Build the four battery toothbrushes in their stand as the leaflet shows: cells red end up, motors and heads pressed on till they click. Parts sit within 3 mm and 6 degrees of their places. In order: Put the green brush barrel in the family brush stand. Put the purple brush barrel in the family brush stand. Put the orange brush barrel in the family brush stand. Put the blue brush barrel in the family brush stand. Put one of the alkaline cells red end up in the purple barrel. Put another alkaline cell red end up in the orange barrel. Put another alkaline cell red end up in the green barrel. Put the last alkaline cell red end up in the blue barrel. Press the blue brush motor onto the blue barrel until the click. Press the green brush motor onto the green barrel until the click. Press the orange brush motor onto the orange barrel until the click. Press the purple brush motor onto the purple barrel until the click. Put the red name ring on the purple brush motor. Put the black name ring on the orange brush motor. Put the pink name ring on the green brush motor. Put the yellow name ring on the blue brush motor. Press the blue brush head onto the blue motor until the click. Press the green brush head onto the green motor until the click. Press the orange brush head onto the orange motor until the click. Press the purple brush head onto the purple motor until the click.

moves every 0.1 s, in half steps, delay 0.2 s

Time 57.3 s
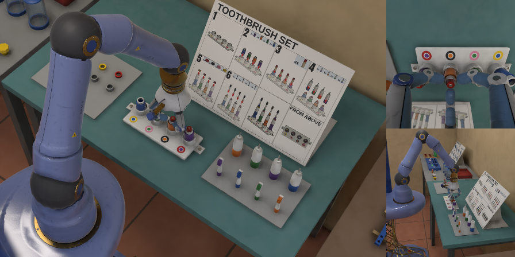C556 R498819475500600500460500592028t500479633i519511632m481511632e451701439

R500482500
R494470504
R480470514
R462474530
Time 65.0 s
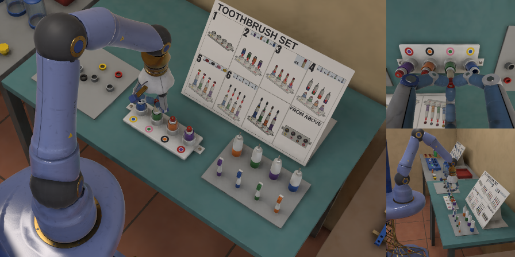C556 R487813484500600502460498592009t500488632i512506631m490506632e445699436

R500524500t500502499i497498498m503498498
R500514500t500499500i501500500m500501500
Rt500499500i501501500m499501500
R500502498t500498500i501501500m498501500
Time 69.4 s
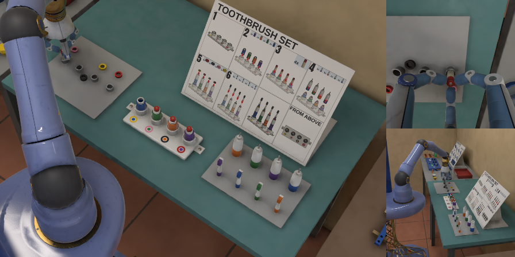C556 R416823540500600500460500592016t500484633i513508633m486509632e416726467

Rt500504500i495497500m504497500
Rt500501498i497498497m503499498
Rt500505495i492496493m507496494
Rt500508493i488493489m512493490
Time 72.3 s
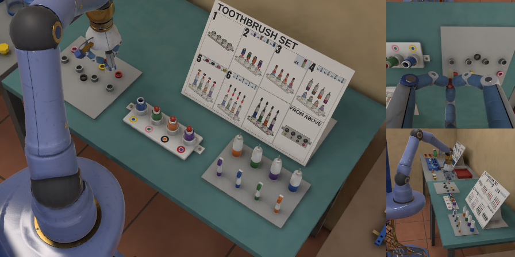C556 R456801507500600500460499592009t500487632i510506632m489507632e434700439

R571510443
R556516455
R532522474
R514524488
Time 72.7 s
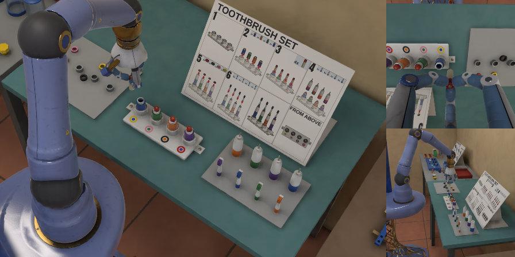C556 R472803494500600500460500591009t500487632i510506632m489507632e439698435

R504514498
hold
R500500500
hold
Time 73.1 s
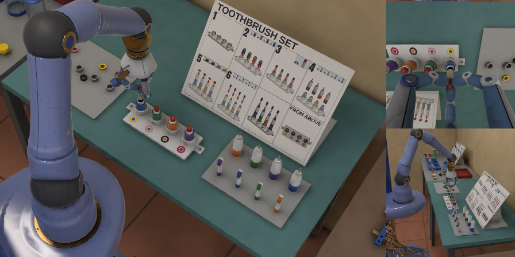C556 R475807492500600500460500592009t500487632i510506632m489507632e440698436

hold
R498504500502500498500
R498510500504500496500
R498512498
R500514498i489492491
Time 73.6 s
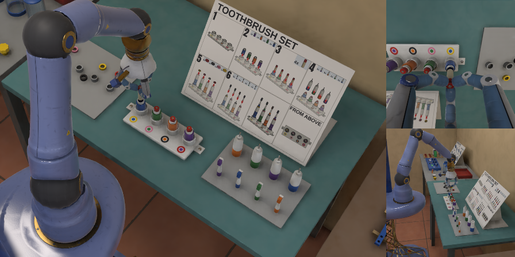C556 R475808492501600501460500591009t500487632i510506632m489507632e440698436

R500524500
R500534500
R500536500502500500500
R500532498t500506497i492494494m508495494
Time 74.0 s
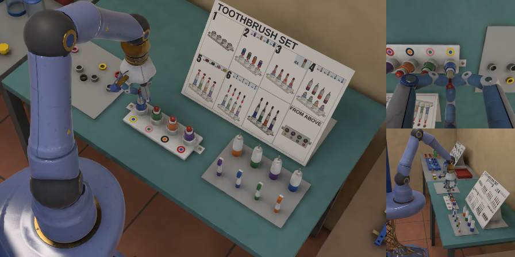C556 R475813492502600501460500591009t500487632i510505632m489506632e440699438

R500522498t500502499i497498498m503498498
R500514500t500499500i500501500m499500500
R500508500t500499500i501501500m499501500
Rt500498500i502501500m499501500
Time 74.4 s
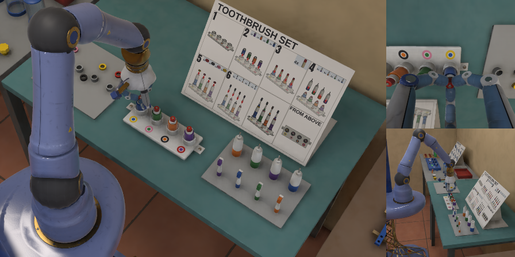C556 R475819492502600502460499592010t500486632i510506632m488507632e441701441

R500502500t500497500i502501500m498501500
Rt500493501i507504501m495503500
Rt500492501i509505501m494504500
Rt500495501i509506502m496502501
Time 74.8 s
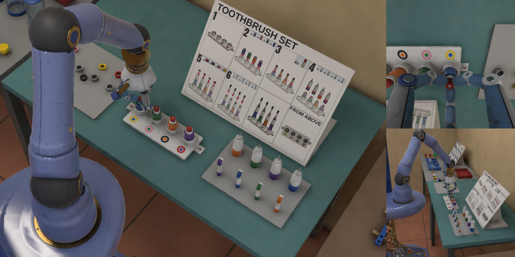C556 R475819492502600502460499592016t500483632i512507631m485508632e441701441

Rt500499500
Rt500501500i500501500
R502490498i498499500
R506474496t500499500i499499500m500501500
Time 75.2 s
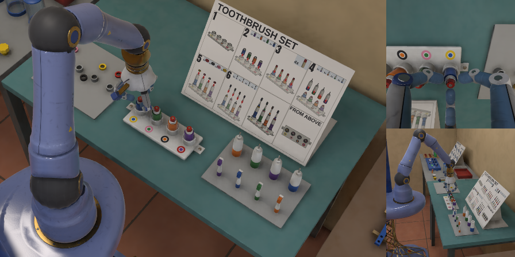C556 R475819492502600502460499592028t500478632i520512633m481510633e441701442

R526462486t500494500i504502500m495503500
R554456469
R578458457m496502500e516490474
R589464449498500500500
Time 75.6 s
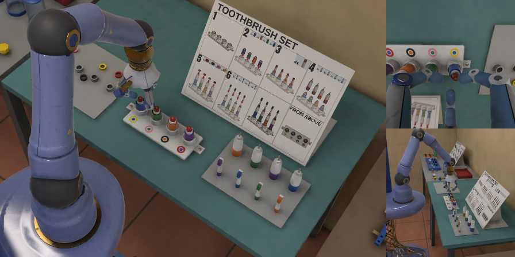C556 R481812489502600502460499592035t500474633i522513633m478513633e442699436

R593472447
R597478445
R597480445
R597484443
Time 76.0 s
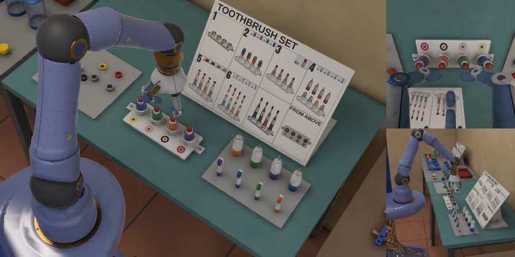C556 R501805477501600502460499591038t500473632i523513633m477513633e448698433

R595486443498500500500
R597488443
R597490445
R597492445e550524513
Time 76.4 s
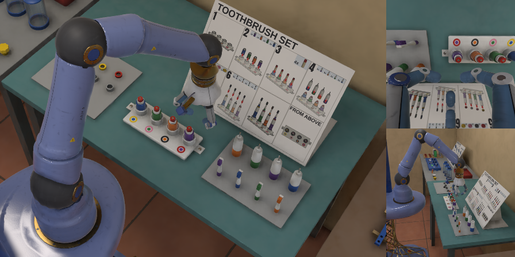C556 R522802465501600501460499591038t500473632i523513633m477513633e458700433

R597492445
R597494445500500500500
R597496443
R599498443
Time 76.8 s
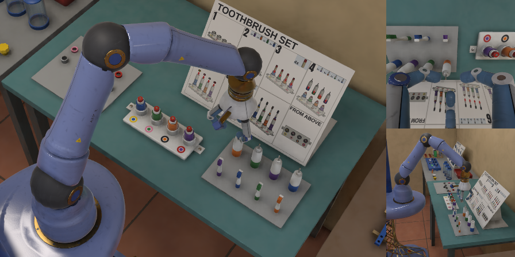C556 R542800453500600501460499591038t500473632i523513633m477513633e470706435

R597498445
R597502443
R593506445
R587510449e570560483
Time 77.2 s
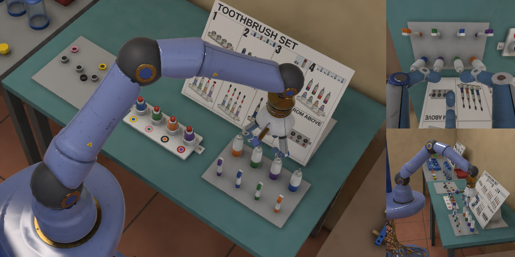C556 R564800441500600500460500591038t500473632i523513633m477513633e486716433

R568514461
R544518476
R520514490
hold
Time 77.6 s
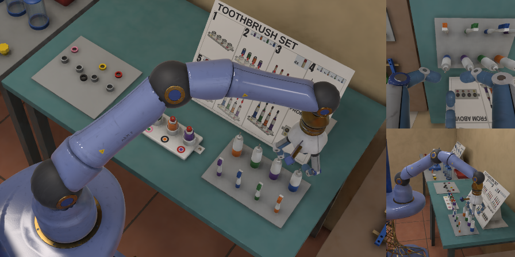C556 R578803433500600500460500592038t500473632i523513633m477513633e498727429

R500500500498500500500
hold
hold
R500502500
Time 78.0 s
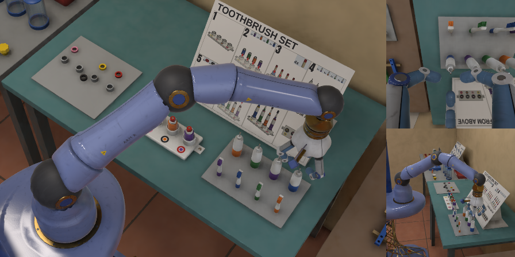C556 R579804432500600500460500592038t500473632i523513633m477513633e499728429

R496512496
R494522492
R494532494
R496542496
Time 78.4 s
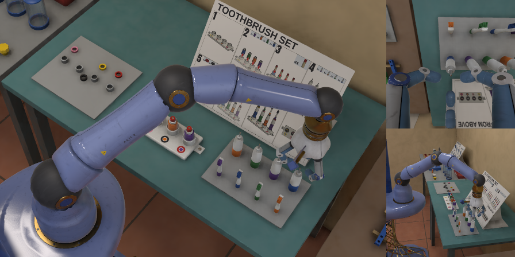C556 R578806431500600500460500592038t500473632i523513633m477513633e499728429

R498556498
R500564500t500504500i497498500m503499500
R500556500t500506500i496497500m505497500
R500540500i496497500
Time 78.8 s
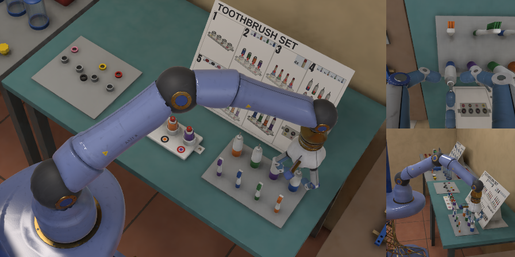C556 R578818431499600500460500591037t500474632i523513633m477513633e501731430

R498520500t500504500i495498500m505497500
Ri495498500m505497500
Rt500503500i495498500m505497500
Rt500503500i496497500m505497500
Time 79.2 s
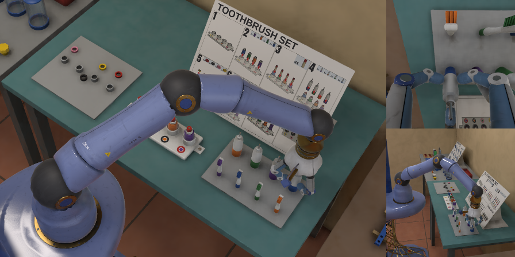C556 R578823431500600500460500591024t500480633i517510633m483510633e502732431

Rt500499500i499499499m501499499
Rt500505496i491495493m509495493
Rt500512492i484491487m517491486
Rt500516489i480489483m521488482
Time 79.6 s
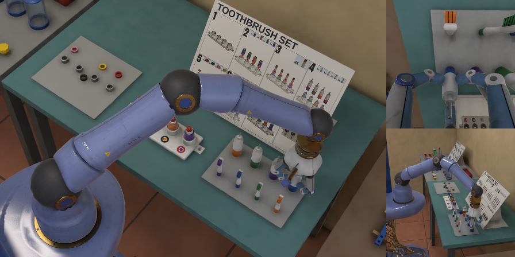C556 R578823431500600500460500591020t500480633i515509632m485508633e502732431

Rt500515490
hold
R500490500
R500480500
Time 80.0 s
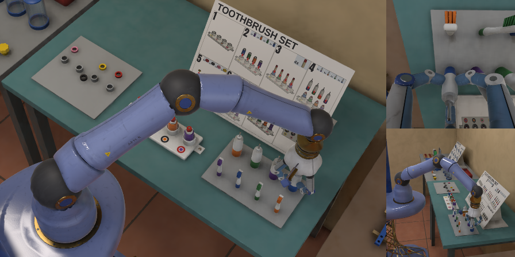C556 R578823431500600500460500591019t500481632i515509632m485508632e502732431

R500468500
R500464500
R500474498
hold
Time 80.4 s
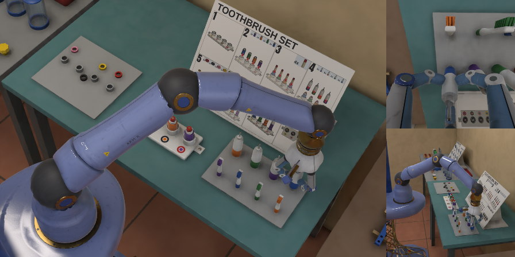C556 R578817431500600500460500592019t500481632i515509632m485508632e501730430

hold
hold
hold
R500480500
R502458502
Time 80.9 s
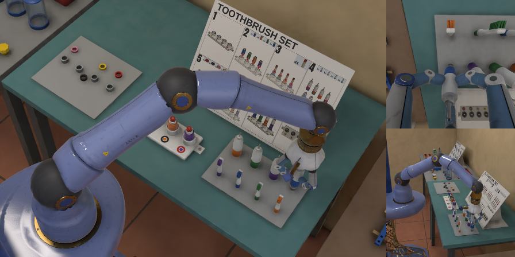C556 R578816431500600500460500591019t500481632i515509632m485508632e500730430

R500436500e488482500
R500424500
R496432504
R488454508
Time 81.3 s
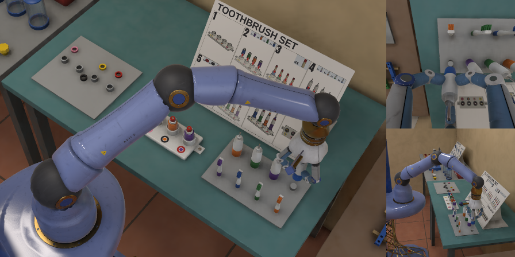C556 R578804431500600500460500592019t500481632i515509632m485508632e498726429

R464468522
R436478537
R419482549
R409486557
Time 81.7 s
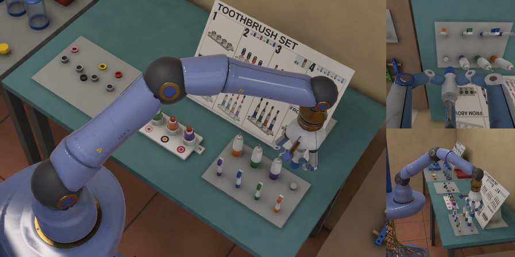C556 R571796435500600500460500592019t500481632i515509632m485508632e491719431

R405490559
R403492557e424458513
R403494557
R405494559
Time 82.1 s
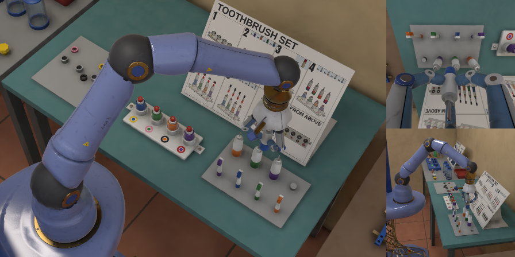C556 R550794447501600500460500591019t500481632i515509632m485508632e474707433

R405496559
R405498557
R405498557
R403498559
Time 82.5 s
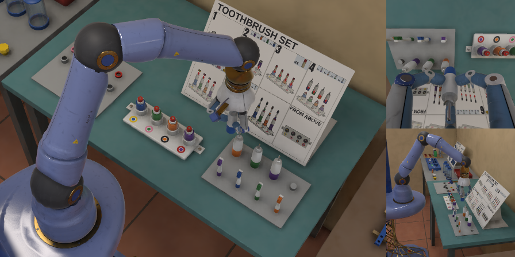C556 R530794460501600500460500591019t500481632i515509632m485508632e460700432

R405500557
R405502557
R405504557
R405504557
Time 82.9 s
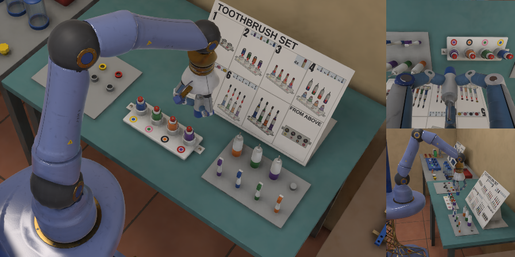C556 R509794472501600500460500592019t500481632i515509632m485508632e450697429

R405506557
R407508557e468500508
R411512555
R419516549
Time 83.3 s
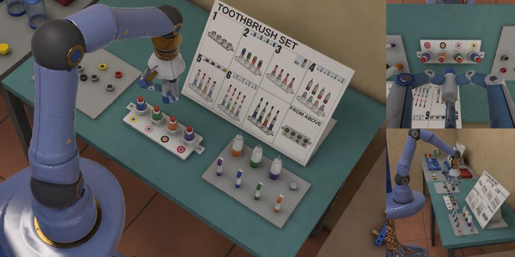C556 R489795484500600500460500591019t500481632i515509632m485508632e443696428

R444520533
R468526518
R488532506
R496534502
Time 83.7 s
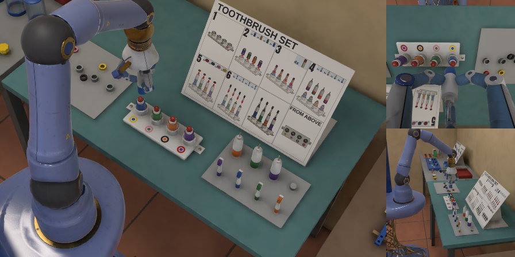C556 R476800492500600500460500591019t500481632i515509632m485508632e440697432

R500522500500502500500
hold
hold
hold
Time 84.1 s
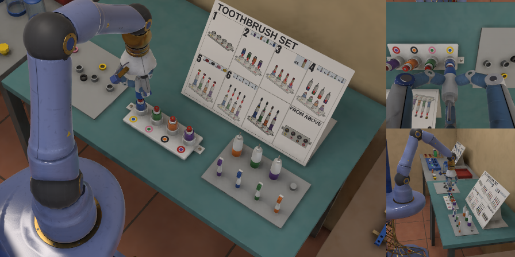C556 R475805492500600500460500592019t500481632i515509632m485508632e440698435

hold
R500508498
R500516498
R500516500
R500514500
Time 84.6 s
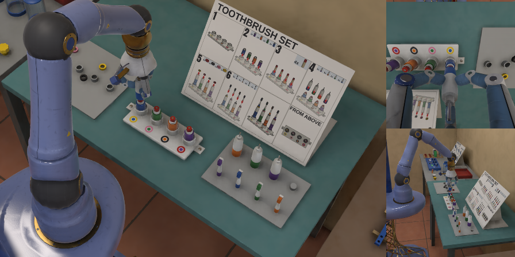C556 R475806492500600500460500592019t500481632i515509632m485508632e440698435

R500512500
R500510500
R500512500
R500512498i481488485
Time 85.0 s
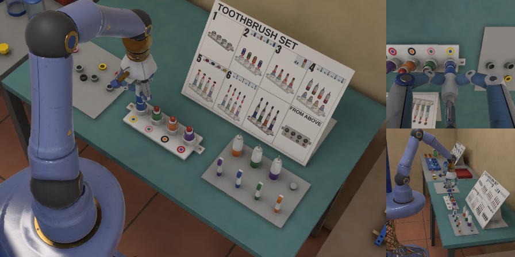C556 R475809492500600500460500592019t500481632i515509632m485508632e441699437

R500512500
R500512500
R500512500
R500512498
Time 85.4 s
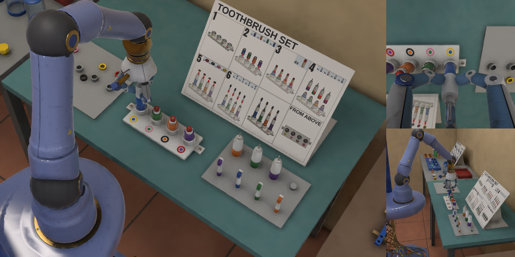C556 R475811492500600500460500592019t500481632i515509632m485508632e441700438

hold
R500510500
R500500500
R500490500
R500490498
hold
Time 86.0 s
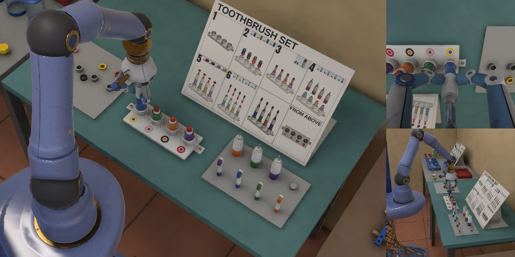C556 R475811492500600500460500592019t500481632i515509632m485508632e441699437

R500498500
hold
Rt500511493i485491489m516490488
R500502500t500504498i494497497m506496497
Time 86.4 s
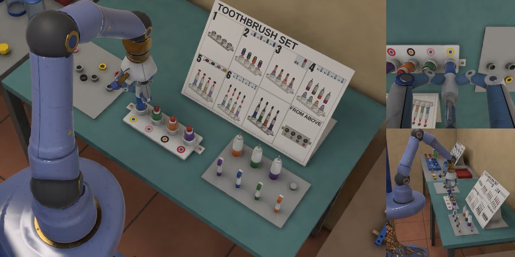C556 R475810492500600500460500592019t500481632i515508632m485508632e441699437

R500506500t500499500i501500500m499500500
Ri501501500m499501500
R500502500t500498500i502501500m498501500
Rt500498500i502501500m498501500
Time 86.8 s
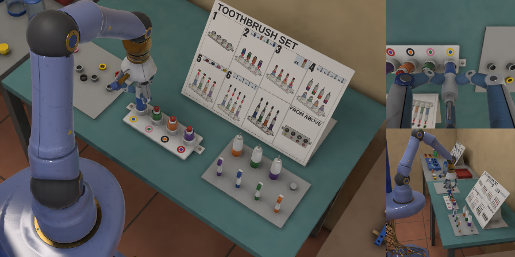C556 R475811492500600500460500592022t500480632i516509633m484509633e441699438

Rt500494500i506503500m494503500
Rt500494500i507504500m493504500
Rt500496500i505503500
hold
R500496500
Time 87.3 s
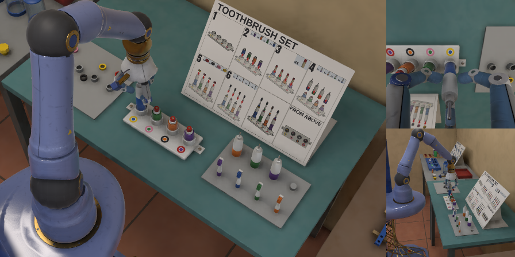C556 R475811492500600500460500592035t500473632i522512633m478512633e441699438

R500480500
R500462500
R500440500
R500426500
